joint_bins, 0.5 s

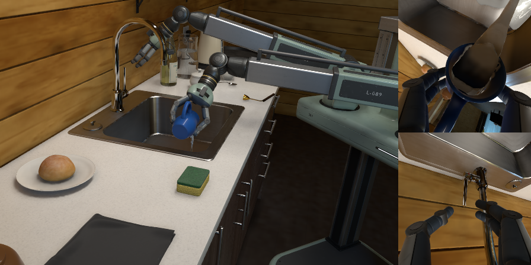R joints 37 104 227 11 -62 -109, 707 -612 1098, 63 -27 -73, 34 94 -5, 40, tips 0 -29 145, 12 28 146, -12 28 146. L joints -44 93 245 -43 -77 21, 690 -214 980, 65 31 -70, -73 52 -44, 64, tips 0 46 145, 12 -35 147, -12 -36 146. Torso joints 613. Camera 1214 828 1463, -45 -80 -40, -88 46 6

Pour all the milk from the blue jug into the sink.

128 128 128 128 128 128 81 128 128 128 128 128 128 128 128 128 118 111 111 59 152 141 100 128 128 128 128 128 128 128 128 128 128
